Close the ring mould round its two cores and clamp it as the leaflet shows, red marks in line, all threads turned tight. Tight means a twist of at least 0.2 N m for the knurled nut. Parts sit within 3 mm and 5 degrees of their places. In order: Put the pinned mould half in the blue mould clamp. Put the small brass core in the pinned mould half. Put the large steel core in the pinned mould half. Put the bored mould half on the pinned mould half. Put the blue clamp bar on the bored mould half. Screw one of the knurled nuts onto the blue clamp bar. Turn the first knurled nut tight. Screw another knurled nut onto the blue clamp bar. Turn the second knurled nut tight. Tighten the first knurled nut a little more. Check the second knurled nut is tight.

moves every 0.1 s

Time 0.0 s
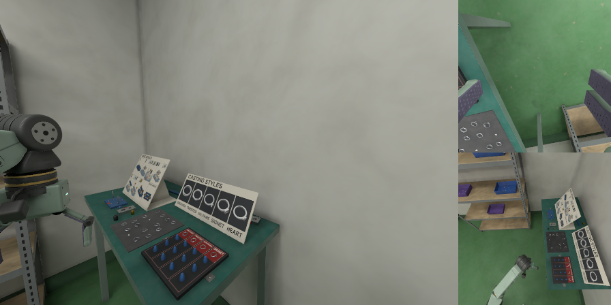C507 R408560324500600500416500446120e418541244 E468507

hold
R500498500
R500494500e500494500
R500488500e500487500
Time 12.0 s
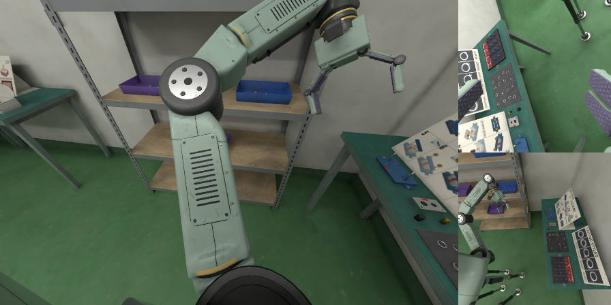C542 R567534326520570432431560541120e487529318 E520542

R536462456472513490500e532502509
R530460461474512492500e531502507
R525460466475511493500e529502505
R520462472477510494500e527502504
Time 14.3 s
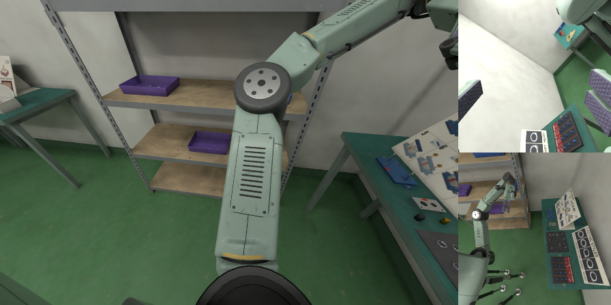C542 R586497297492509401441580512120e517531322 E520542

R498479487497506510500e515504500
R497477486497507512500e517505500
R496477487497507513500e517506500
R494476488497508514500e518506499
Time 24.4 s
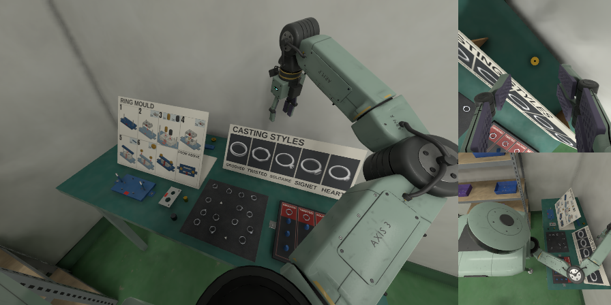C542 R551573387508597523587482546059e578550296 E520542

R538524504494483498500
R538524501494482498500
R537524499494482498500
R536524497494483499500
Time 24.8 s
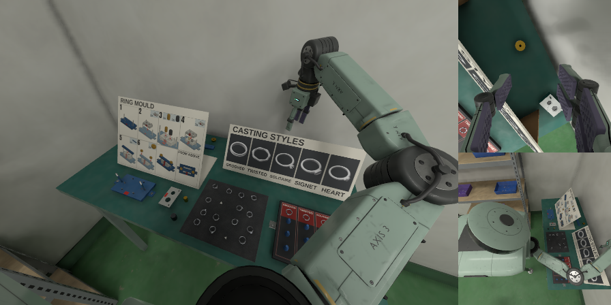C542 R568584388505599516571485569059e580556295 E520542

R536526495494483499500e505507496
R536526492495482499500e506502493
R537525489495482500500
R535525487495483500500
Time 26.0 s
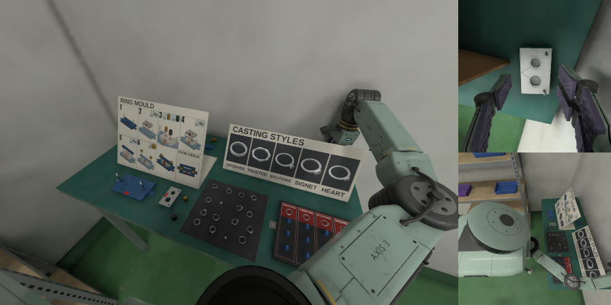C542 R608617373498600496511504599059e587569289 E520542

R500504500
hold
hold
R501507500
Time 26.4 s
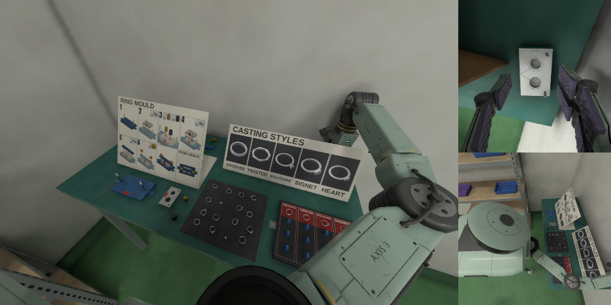C542 R608618373498600496511504599059e587570289 E520542

R502514500
R502519500
R501519500
R501516500
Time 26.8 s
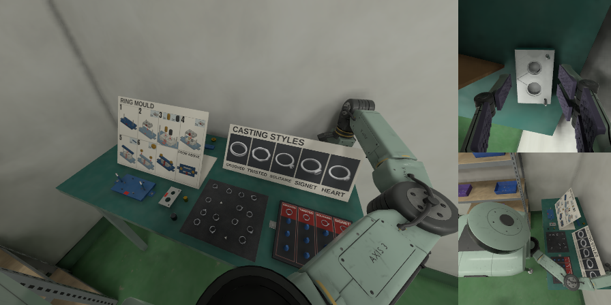C542 R609625373498600496511504599059e587573289 E520542

R501511500
R500505500
hold
hold
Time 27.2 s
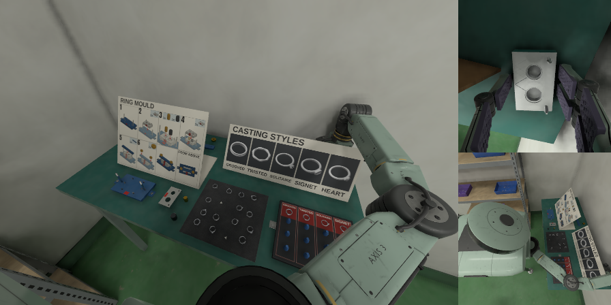C542 R609628373498600496511504599059e588575288 E520542

R500500500500500500460
R500500500500500500460
R500500500500500500460
R500500500500500500460
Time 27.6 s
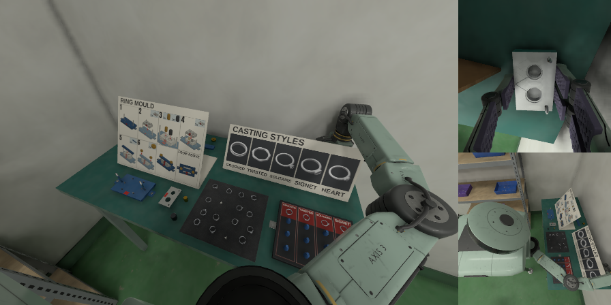C542 R609628373498600496511504599048e588575288 E520542

R500500500500500500460
R500500500500500500490
R500500500500500500490
R500500500500500500490
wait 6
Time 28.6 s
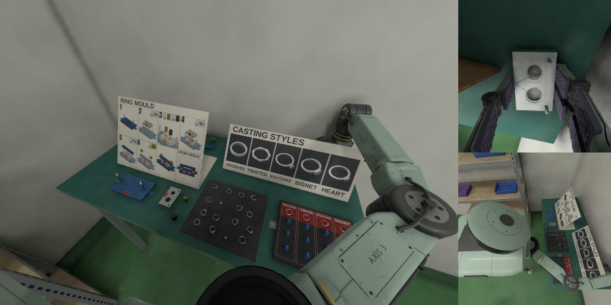C542 R609628373498600496511504599048e588575288 E520542

R500488500
R500475500
R500459500
R500449500
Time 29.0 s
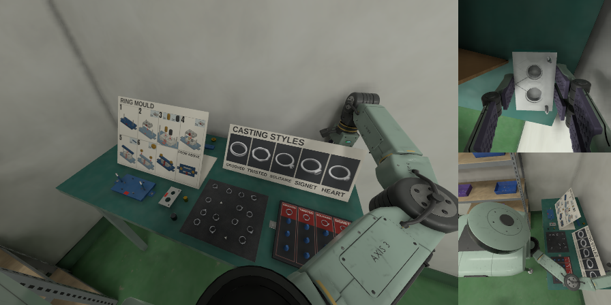C542 R609615373498600496511504599048e587570289 E520542

R500443500
R499444500
R498445500
R496444500
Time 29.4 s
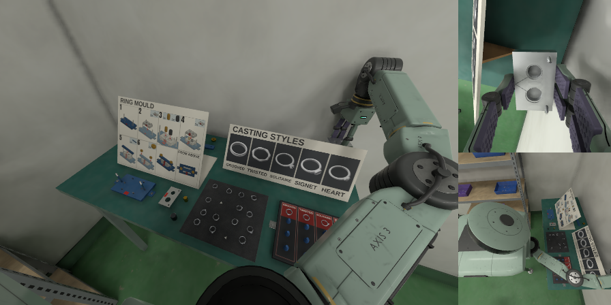C542 R608591373498600496511504599048e582557293 E520542

R487448498
R475452497500501500500
R462465495
R453476494500502500500
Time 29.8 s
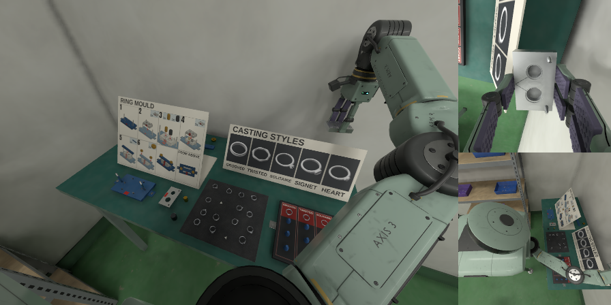C542 R595573372499600497512503599048e578547293 E520542

R448488493e505489484
R446495492499502501500e503490486
R444498492499502501500
R444498493500502501500
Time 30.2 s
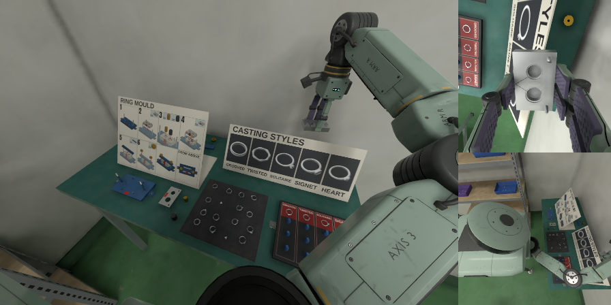C542 R572570368500600496515504599048e580543287 E520542

R444498493500502501500
R443498492500502501500
R443498492500502501500
R444498493500502501500
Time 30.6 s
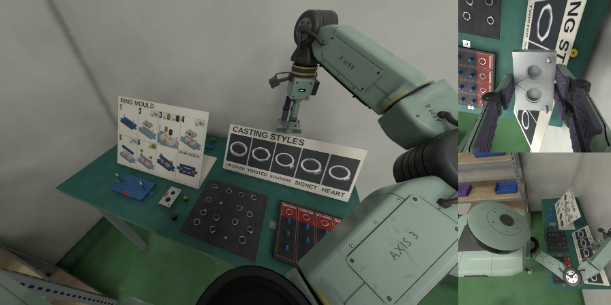C542 R548569365499600497518503598048e578540287 E520542

R444498493500502501500
R444499493499502501500e489497514
R444499493499502501500e488498517
R443498493500502501500
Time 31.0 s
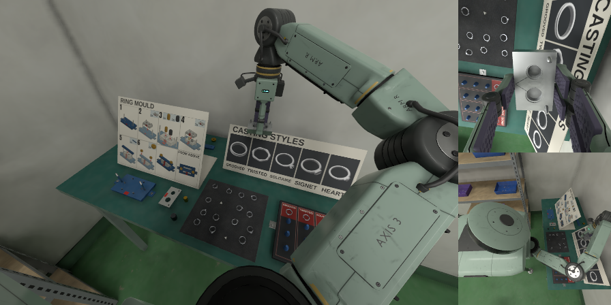C542 R523569362499600496521504598048e573538293 E520542

R444497493500502501500
R445498493500502501500
R445498493500502501500
R444498493500502501500e475495521
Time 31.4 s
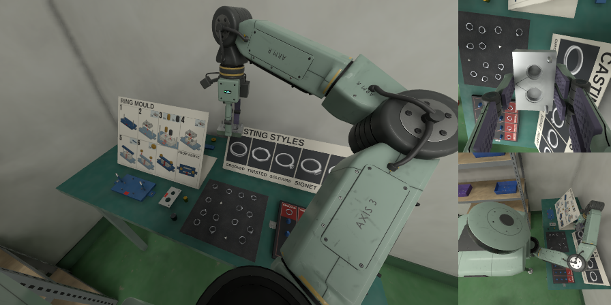C542 R500568358499600496524504597048e565534300 E520542

R443497492e473499524
R444498493500502501500e471506529
R446498493e469504526
R444498493500502500500e464497522
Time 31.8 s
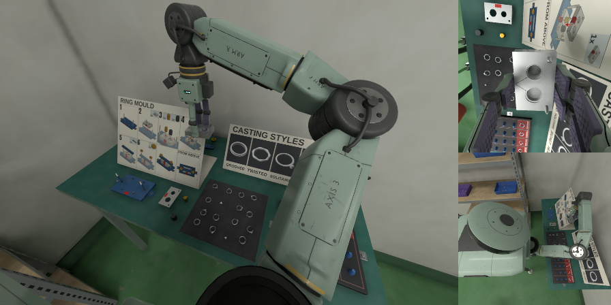C542 R475567355498600496526505596048e552535311 E520542

R443497493501502500500e461499522
R445497493501502500500e460505523
R446498493500502501500
R445498493
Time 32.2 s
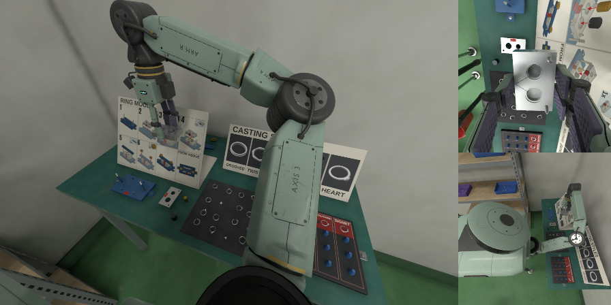C542 R451566352498600496529504596048e533535321 E520542

R444498492501502501500
R445498492501502500500
R446498493
R446501493500502501500
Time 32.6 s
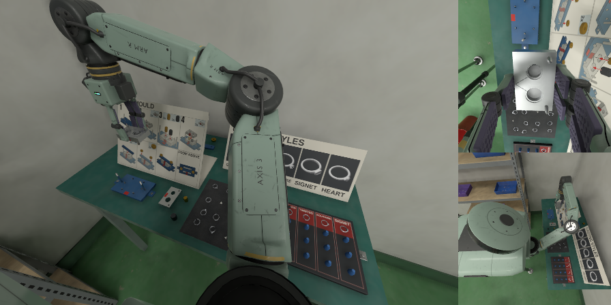C542 R427566349499600496531504595048e512533324 E520542

R447510493
R451521494501502501500
R463535496
R476546497
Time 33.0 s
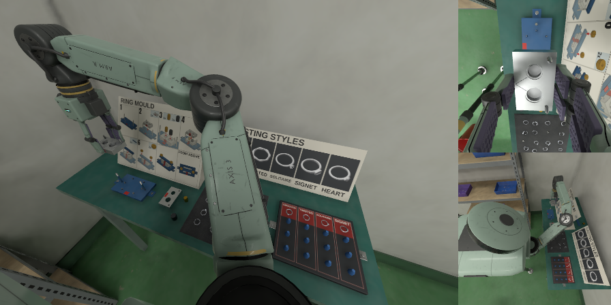C542 R408577346498600497534504594048e495537325 E520542

R488552499
R496555500
R501556501
R501555501
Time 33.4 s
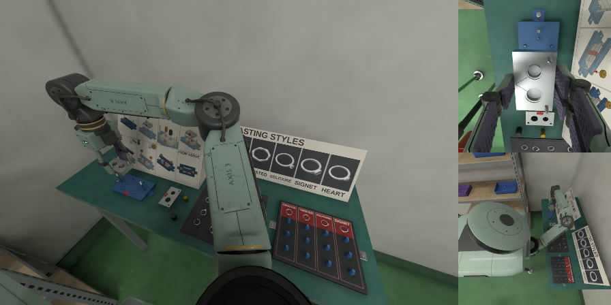C542 R406601346498600497534504594048e495546330 E520542

R501552501
R501546500
R501537500
R501526500
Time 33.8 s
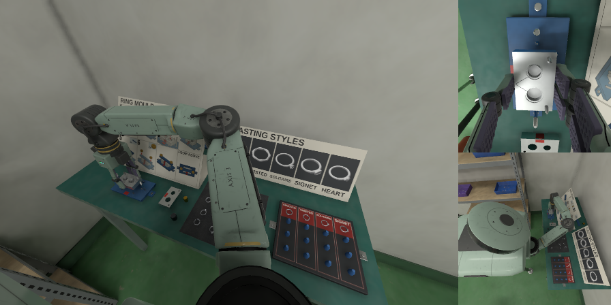C542 R406620346498600497534504594048e497555333 E520542

R500513500
hold
hold
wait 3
R501499500
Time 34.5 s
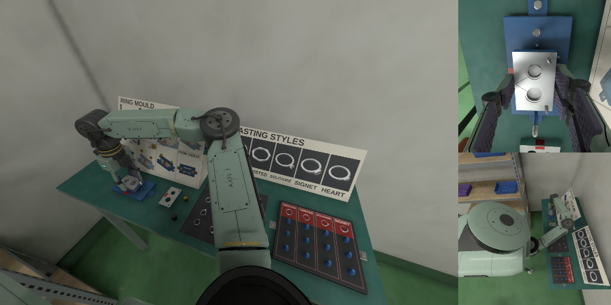C542 R406622346498600497534504594048e497557333 E520542

hold
R500499500
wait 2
R500501501
R499504502
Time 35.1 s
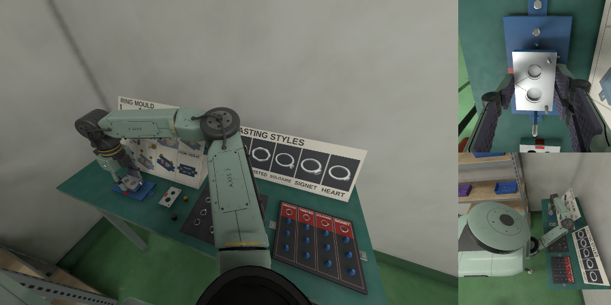C542 R406622346498600497534504594048e497557334 E520542

R499506502
R500506501
R500506500
R500505500
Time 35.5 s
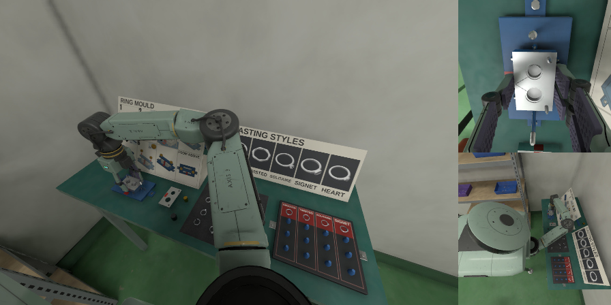C542 R406625347498600497534504594048e497559334 E520542

R500503500
hold
hold
R500501500500500500510
R500501500500500500507
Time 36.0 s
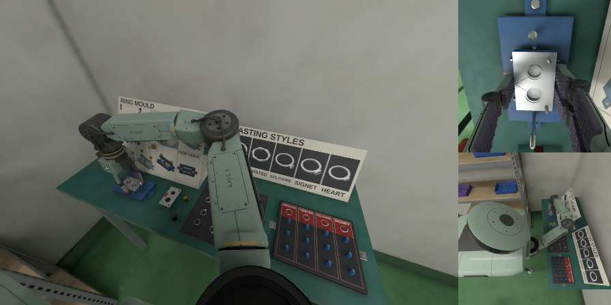C542 R406625347498600497534504594048e496559334 E520542

hold
hold
hold
hold
R500488500
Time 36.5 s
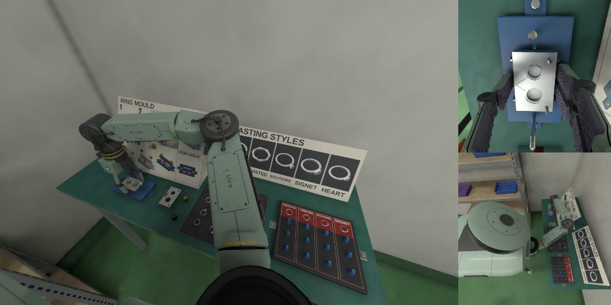C542 R406626347498600497534504594055e497559334 E520542

R502475499
R509463497
R519460495500501500480
R534472491500501499500
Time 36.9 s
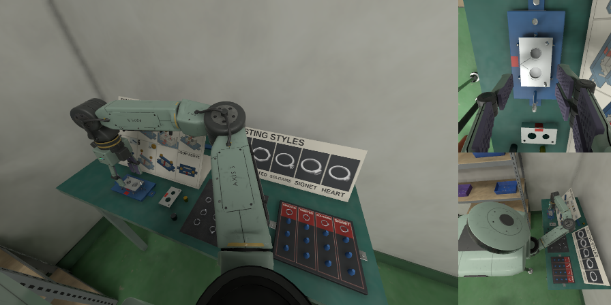C542 R410611346497600497534504594053e501552332 E520542

R546490487
R553503486501500499500e553502498
R553509485e552512498
R554511485500501499500e551513495
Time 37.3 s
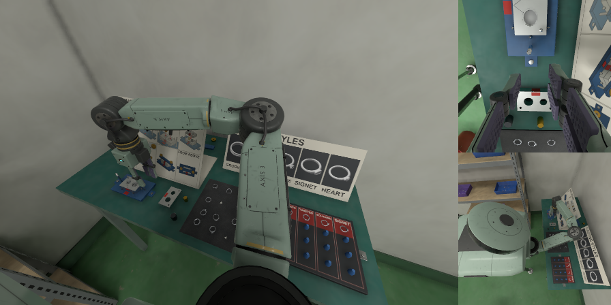C542 R431610340498600499535502594035e522551331 E520542

R554511485500501499500
R553512485
R550511486500500498500
R541509489
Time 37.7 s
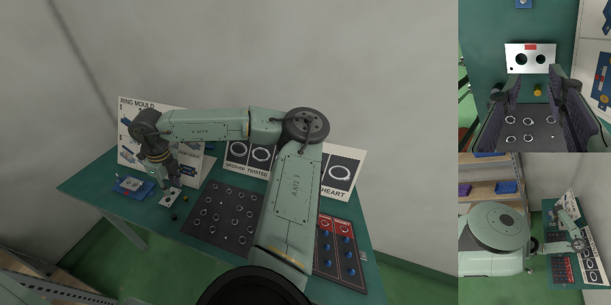C542 R454615334499600500535500593035e544553325 E520542

R528506492
R514504496
hold
hold
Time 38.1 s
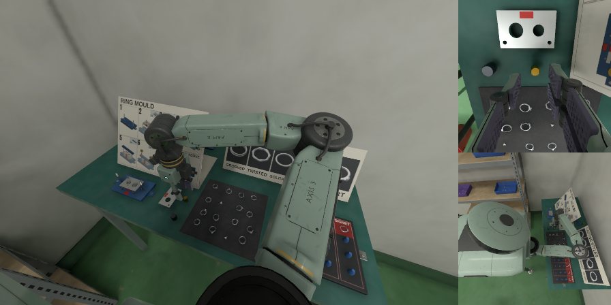C542 R461617332500600500535500594035e551554321 E520542

hold
R500506500
R500514500
R500519500
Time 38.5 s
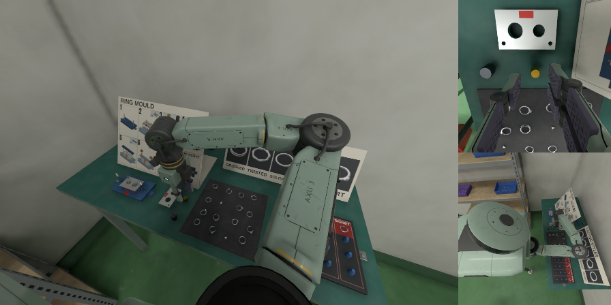C542 R461620332500600500535500594035e551555322 E520542

R500519500
R501515500
R500510500
R500505500
